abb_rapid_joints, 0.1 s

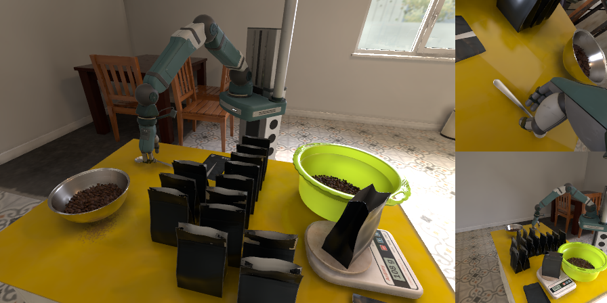R joints -22 47 83 40 -29, 592 217 43, -24 -41 -88, 59 66 -47, 25, tips 15 27 124, 21 67 125, 5 66 125. Torso joints 489. Camera 728 980 487, -45 -74 -50, -86 51 3
MoveAbsJ [-22.5,46.7,83.0,40.2,-28.5], vmax, fine, tool0;
g_MoveTo 24.6;
Set_thumb [15.2,27.1,123.8];
Set_index [21.4,67.0,125.3];
Set_middle [4.5,66.4,125.0];
Set_torso [489.4];

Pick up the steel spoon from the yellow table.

MoveAbsJ [-22.5,46.9,83.0,40.0,-28.5], vmax, fine, tool0;
g_MoveTo 24.4;
Set_thumb [14.9,26.3,123.8];
Set_middle [4.6,65.8,125.0];
